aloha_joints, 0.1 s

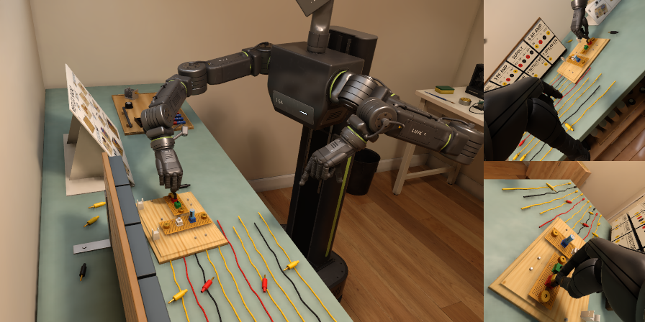R joints 83 9 -90 53 110 -56 -44, 606 50 60, 0 -1 -100, 18 98 -1, 0, tips 9 38 101, 15 38 102, 5 37 58, -8 34 52, -17 33 47. L joints 127 104 -110 130 92 -71 2, 377 361 181, 0 0 -100, -91 42 0, 60, tips 13 11 103, 13 -88 104, 5 -36 62, -9 -33 56, -18 -33 51. Torso joints 645. Base. Camera 1073 869 679, -57 -66 -48, -78 62 8
[2.208, 1.824, -1.916, 2.264, 1.605, -1.231, 0.043, 0.75, 0.013, 0.011, 0.103, 0.013, -0.088, 0.104, 0.005, -0.036, 0.062, -0.009, -0.033, 0.056, -0.018, -0.033, 0.051, 1.445, 0.157, -1.576, 0.929, 1.917, -0.976, -0.764, 0.00, 0.009, 0.038, 0.101, 0.015, 0.038, 0.102, 0.005, 0.037, 0.058, -0.008, 0.034, 0.052, -0.017, 0.033, 0.047, 0.645, 0.000, 0.000, 0.000]

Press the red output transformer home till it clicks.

[2.211, 1.828, -1.910, 2.269, 1.607, -1.238, 0.045, 0.75, 0.013, 0.010, 0.103, 0.013, -0.089, 0.104, 0.005, -0.036, 0.063, -0.008, -0.033, 0.056, -0.018, -0.033, 0.050, 1.467, 0.172, -1.567, 0.962, 1.911, -0.985, -0.736, 0.00, 0.016, 0.060, 0.090, 0.019, 0.018, 0.089, 0.005, 0.037, 0.055, -0.008, 0.034, 0.051, -0.017, 0.033, 0.045, 0.645, 0.000, 0.000, 0.000]
